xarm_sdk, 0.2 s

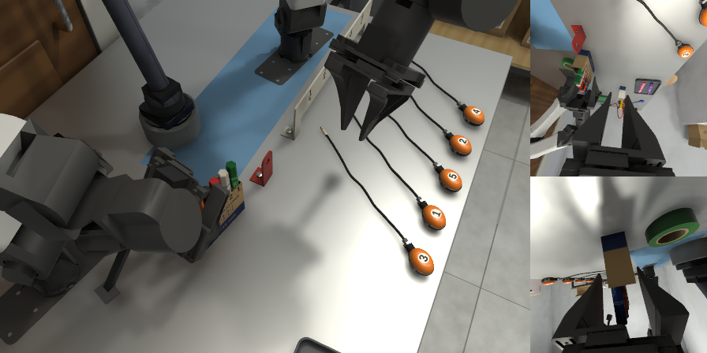R 196 -136 59, -1 76 -65, -100 1 3, 58. L 322 41 175, -7 -61 -79, 100 -8 -3, 24. Camera 451 -304 571, -36 45 -82, 80 60 -2
right.set_servo_cartesian([195.6, -136.1, 59.2, 177.5, 49.7, -92.6])
right.set_gripper_position(656)
left.set_servo_cartesian([321.6, 41.2, 175.0, -178.0, 38.0, 86.9])
left.set_gripper_position(266)

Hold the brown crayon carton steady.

right.set_servo_cartesian([194.6, -141.5, 64.0, 175.8, 56.4, -94.4])
left.set_servo_cartesian([321.6, 41.2, 175.0, -177.9, 37.9, 87.0])
